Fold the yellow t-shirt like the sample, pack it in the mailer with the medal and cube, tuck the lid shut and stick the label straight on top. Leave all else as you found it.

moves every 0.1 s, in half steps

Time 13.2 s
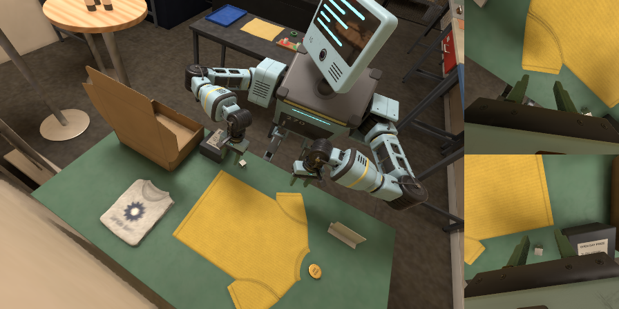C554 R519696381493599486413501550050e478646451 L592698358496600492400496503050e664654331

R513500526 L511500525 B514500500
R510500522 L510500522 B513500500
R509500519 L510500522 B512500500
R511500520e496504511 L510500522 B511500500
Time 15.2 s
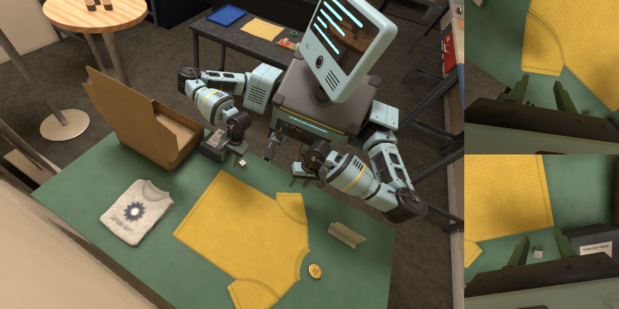C554 R519699381493599486413500550050e471645446 L592702358496599490400496503050e657655319

R503552499496502502500e499508497 L504548500490496497500e487514502
R503556499496502502500e500506496 L504552500489496498500e489518503
R504564500e500512493 L504558500488496497500e491516499
R503562499497500501500e501514491 L506556501488496497500e481534505
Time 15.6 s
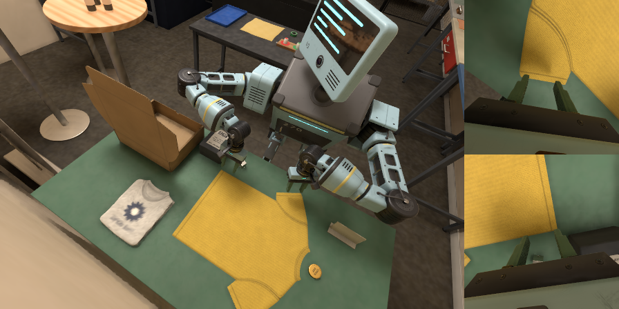C554 R519713381491598484414500550050e471648444 L593714358499598481400499499050e653659320

R502556501496502502500e502504489 L504548500487496499500e481530505
R502548501496502502500e502498489 L505544503489496498500
R501534498e503490488 L503532499494496499500
R500520500 L502520501497498498500
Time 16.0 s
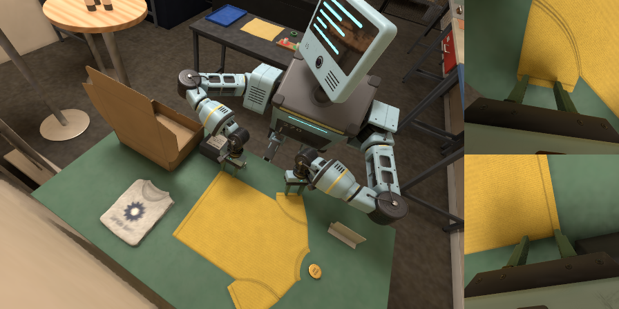C554 R520723381489598482414500551050e471648442 L594723358501597475400500496050e650664320

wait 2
R500500500
hold
R500502500 L500502500
R500506500 L500504500
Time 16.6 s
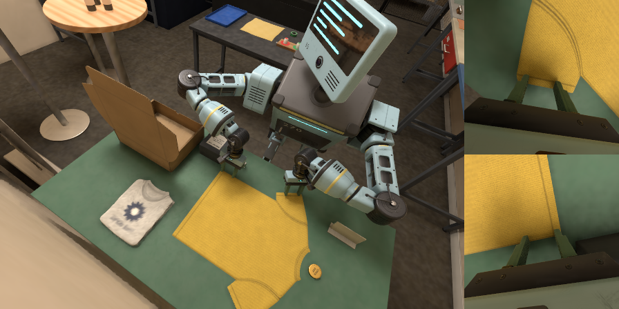C554 R520723381490598482414500551050e471648441 L594723358501597474400500497050e649665321

R500506500 L500506500
R500506500 L500506500
R500506500 L500504500
R500506500 L500506500
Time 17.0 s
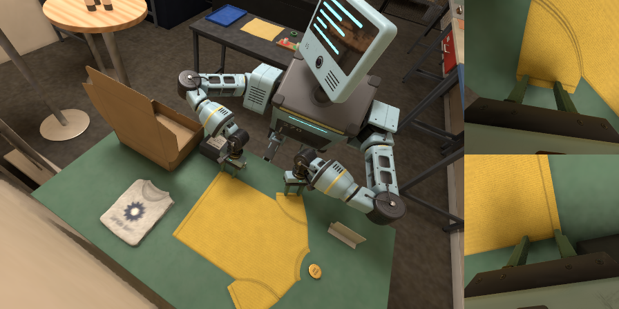C554 R520725381490598482414500551050e471648441 L594724359501597474400500497050e650666321

R500504500
R500504500
R500506500
R500506500
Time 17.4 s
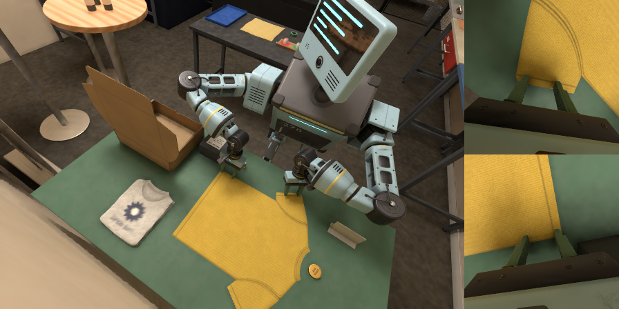C554 R520726381490598482414500551050e471649441 L594724359501597474400500497050e650666321

R501506498 L500504500
R500506500
hold
hold
L500506500
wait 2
R500506500500500500494 L501506498500500500494
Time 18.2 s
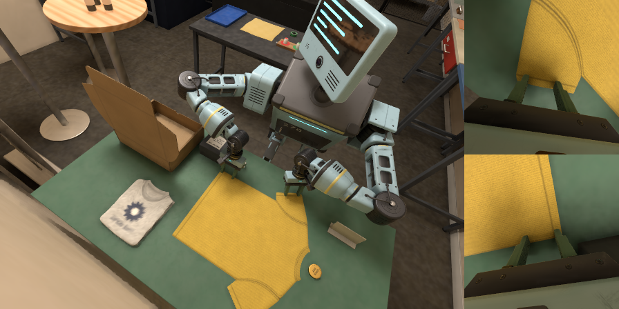C554 R520726381490598482414500551050e471649441 L594724359501597474400500496050e650666321

R501506498
R503506499502500501493 L500504500501500498490
R503506499 L500504500501500498496
R503506499500500500497 L500506500500500500497
